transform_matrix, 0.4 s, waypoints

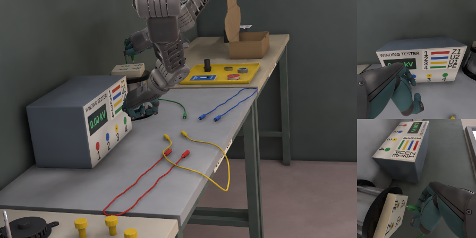R 328 -134 1006, 75 -43 -51, 51 86 1, 2, tips 18 34 106, 18 56 108, 6 45 63, -10 44 56. L 182 191 891, 15 -46 -88, -96 -29 -1, 11, tips 17 -28 106, 17 -66 108, 6 -43 75, -10 -40 66. Base. Camera -439 1764 1422, 29 -90 -31, -96 -28 -9
right matrix: -0.432 0.508 0.745 0.328 0.265 0.861 -0.433 -0.134 -0.862 0.010 -0.507 1.006; gripper: 0.002; thumb: 0.018 0.034 0.106; index: 0.018 0.056 0.108; middle: 0.006 0.045 0.063; ring: -0.010 0.044 0.056
left matrix: 0.250 -0.957 0.148 0.182 -0.841 -0.290 -0.457 0.191 0.480 -0.010 -0.877 0.891; gripper: 0.011; thumb: 0.017 -0.028 0.106; index: 0.017 -0.066 0.108; middle: 0.006 -0.043 0.075; ring: -0.010 -0.040 0.066
base: 0.000 0.000 0.000

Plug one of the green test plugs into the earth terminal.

right matrix: -0.430 0.508 0.746 0.332 0.269 0.861 -0.432 -0.136 -0.862 0.015 -0.506 1.000; gripper: 0.000; thumb: 0.018 0.038 0.104; index: 0.019 0.051 0.105; ring: -0.010 0.043 0.056
left matrix: 0.248 -0.958 0.146 0.181 -0.843 -0.287 -0.454 0.191 0.477 -0.011 -0.879 0.891; index: 0.017 -0.066 0.107; ring: -0.009 -0.040 0.066
